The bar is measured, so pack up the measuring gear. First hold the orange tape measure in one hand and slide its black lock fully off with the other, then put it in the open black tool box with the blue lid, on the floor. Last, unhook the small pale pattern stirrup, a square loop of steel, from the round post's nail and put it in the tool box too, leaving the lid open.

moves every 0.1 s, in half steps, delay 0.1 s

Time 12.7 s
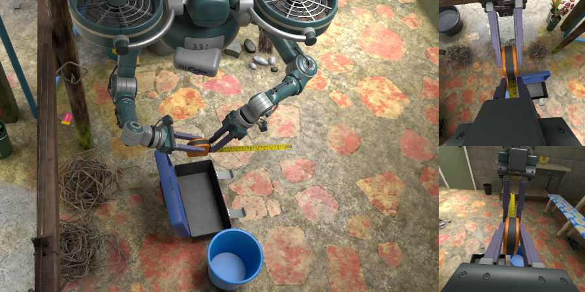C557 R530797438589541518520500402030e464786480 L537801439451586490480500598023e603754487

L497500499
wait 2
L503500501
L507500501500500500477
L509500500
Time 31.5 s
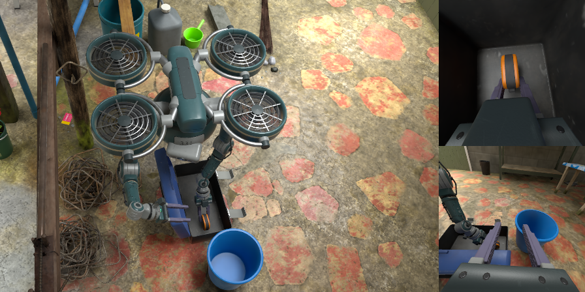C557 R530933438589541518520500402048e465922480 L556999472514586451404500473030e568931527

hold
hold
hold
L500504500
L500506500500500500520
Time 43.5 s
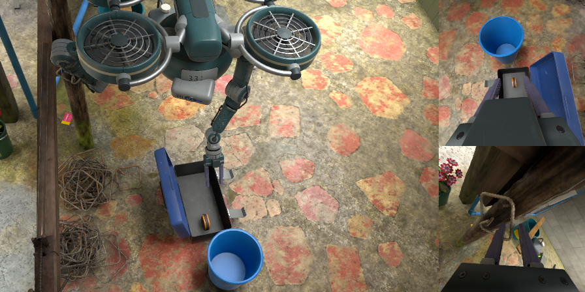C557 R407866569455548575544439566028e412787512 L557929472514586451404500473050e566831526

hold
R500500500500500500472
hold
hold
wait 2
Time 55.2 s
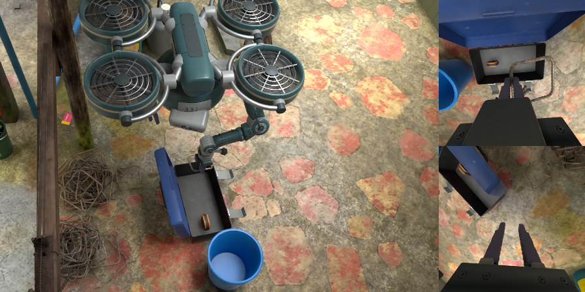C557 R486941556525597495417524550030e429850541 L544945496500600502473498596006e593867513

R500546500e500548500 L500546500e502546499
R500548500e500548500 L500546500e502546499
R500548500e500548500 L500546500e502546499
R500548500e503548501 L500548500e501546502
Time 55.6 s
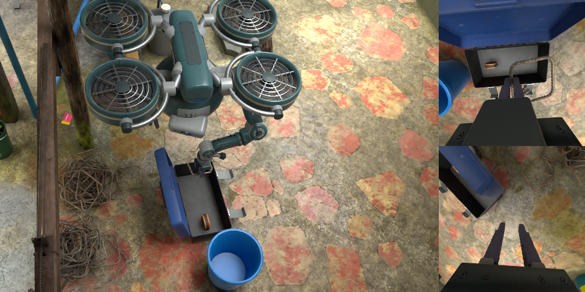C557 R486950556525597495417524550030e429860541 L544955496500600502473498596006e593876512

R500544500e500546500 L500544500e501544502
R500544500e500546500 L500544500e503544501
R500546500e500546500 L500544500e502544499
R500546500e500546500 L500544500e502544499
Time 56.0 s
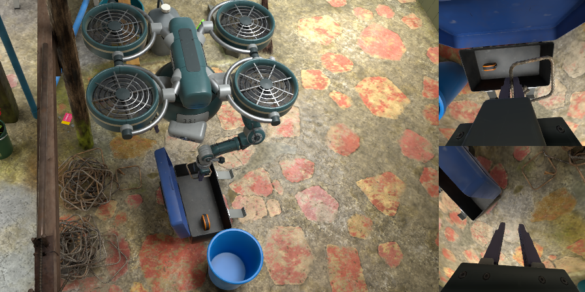C557 R486959556525597495417524550030e429868541 L544964496500600502473498596006e593885513

R500546500e501546502 L500544500e500546500
R500544500e500546500 L500544500e503546501
R500546500e500546500 L500546500e503546501
R500546500e500546500 L500546500e502546499
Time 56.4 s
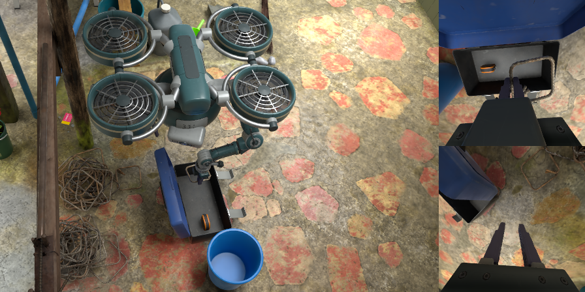C557 R486968556525597495417524550030e429877541 L544973496500600502473498596006e593894513

R500546500e500546500 L500546500e502546499
R500546500e500548500 L500546500e502546499
R499546498e500548500 L500546500e503546501
R500546500e500546500 L500546500e501546502
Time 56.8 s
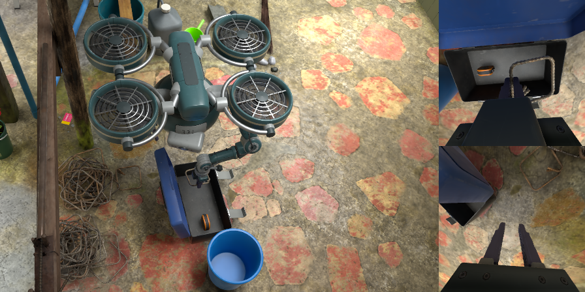C557 R486977556525597495417524550030e429887541 L544982496500600502473498596006e593904512

R500546500e501546502 L500544500e501544502
R500546500e501546502 L500544500e502544499
R500544500e500546500 L500542500e502544499
R500540500e500544500 L500540500e502544499
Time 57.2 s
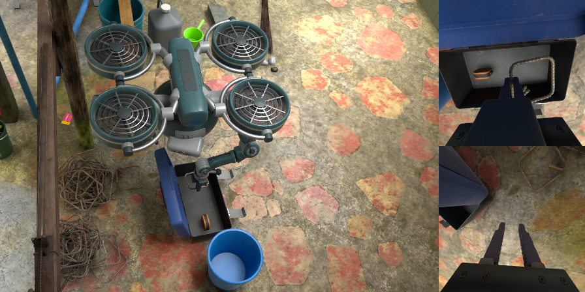C557 R486986556525597495417524550030e429895541 L544990496500600502473498596006e593912512

R500536500e497542499 L500534500e504542500
R500528500e496534500 L500528500e505536497
R500520500e498526501 L500520500e504526498
R500514500e500514500 L500512500e500514500
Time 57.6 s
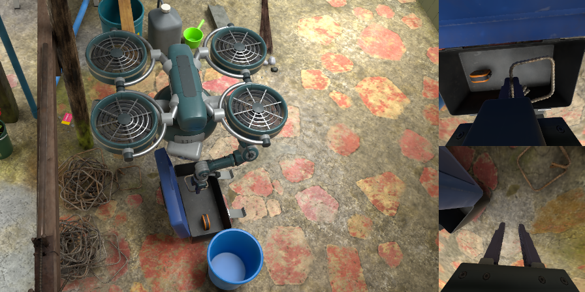C557 R486992556525597495417524550030e429902541 L544996496500600502473498596006e594920512

Le500504500
L500502500
hold
hold
L500502500
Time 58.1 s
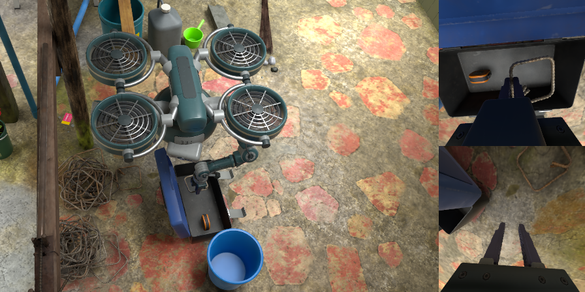C557 R486992556525597495417524550030e429903541 L544997496500600502473498596006e594920512

L500512500
L500530500
L501558502
R500500500 L499584503501502502500
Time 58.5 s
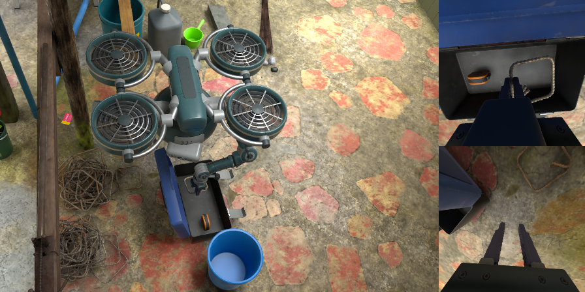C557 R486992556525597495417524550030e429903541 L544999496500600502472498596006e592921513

L499602503
L501604502
L503594501497502499500
L503580501
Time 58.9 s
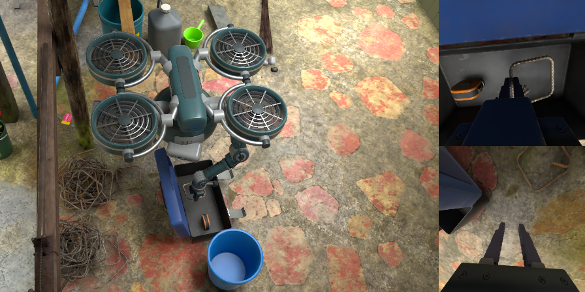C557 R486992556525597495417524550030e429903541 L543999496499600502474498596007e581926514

L502558499
L503540501502500499500
L502522499
L503512501
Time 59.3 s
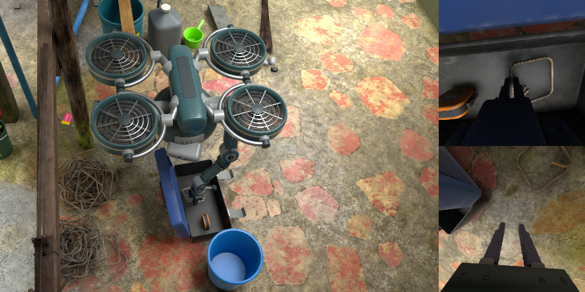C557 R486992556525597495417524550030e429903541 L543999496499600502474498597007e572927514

L502506499
hold
hold
hold
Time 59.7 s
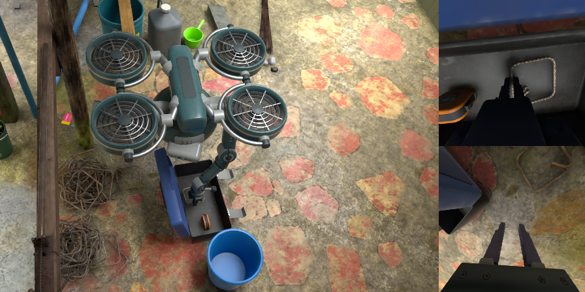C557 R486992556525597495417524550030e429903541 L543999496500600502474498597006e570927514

L503502501498500501517
hold
hold
hold
hold
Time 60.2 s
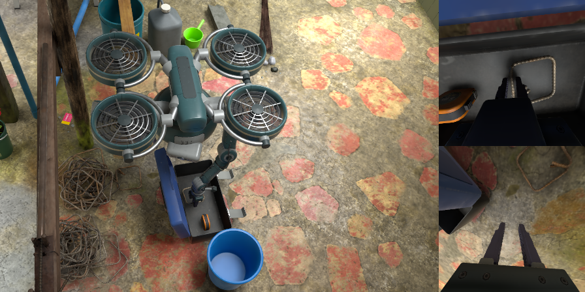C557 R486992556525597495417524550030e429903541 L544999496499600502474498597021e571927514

hold
L500496500
L500490500
L501478502
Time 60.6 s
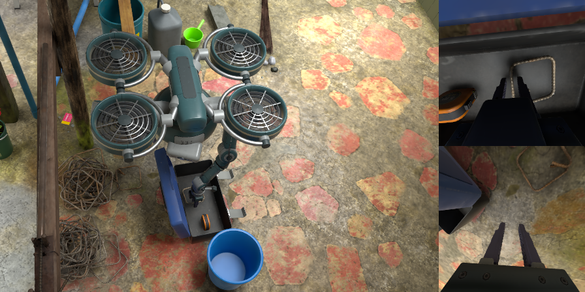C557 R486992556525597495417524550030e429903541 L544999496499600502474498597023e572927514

L503462501499500498500
L503438501
L502414499e572482496
L502398499
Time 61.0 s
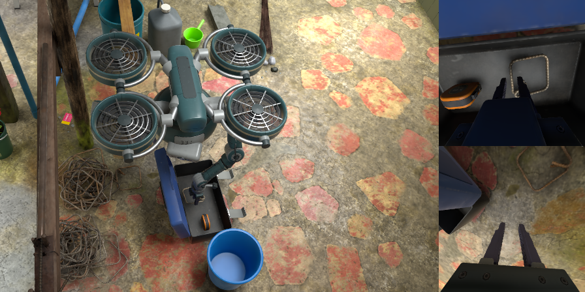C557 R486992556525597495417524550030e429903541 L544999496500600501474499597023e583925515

L502392499
L500394500
L500400500
L499420503
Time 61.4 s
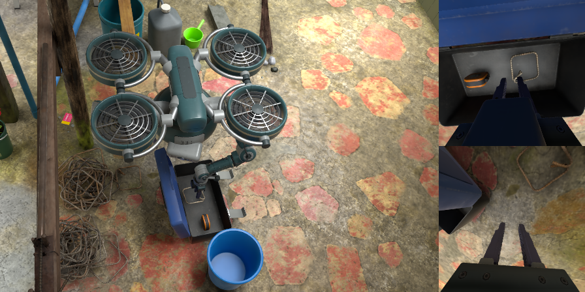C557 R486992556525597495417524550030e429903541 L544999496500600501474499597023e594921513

L500446500
L500472500
L500488500
hold
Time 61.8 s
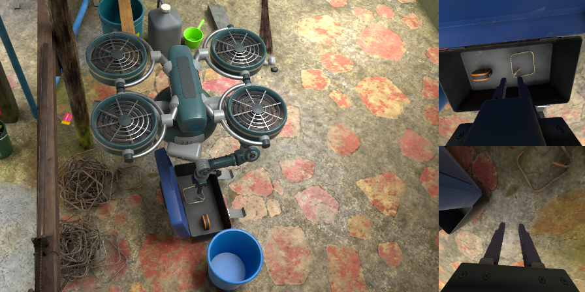C557 R486992556525597495417524550030e429903541 L544992497500600501474499597023e596919513

hold
hold
hold
hold
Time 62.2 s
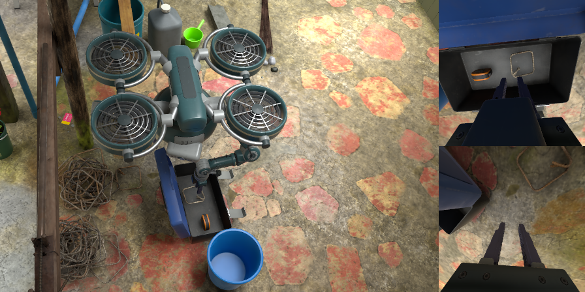C557 R486992556525597495417524550030e429903541 L544992497500600501474499597023e596919513

hold
hold
hold
hold
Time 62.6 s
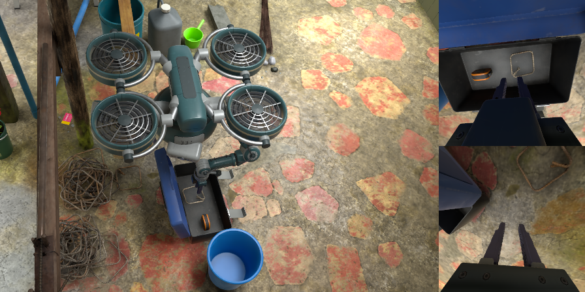C557 R486992556525597495417524550030e429903541 L544992497500600501474499597023e596919513

done
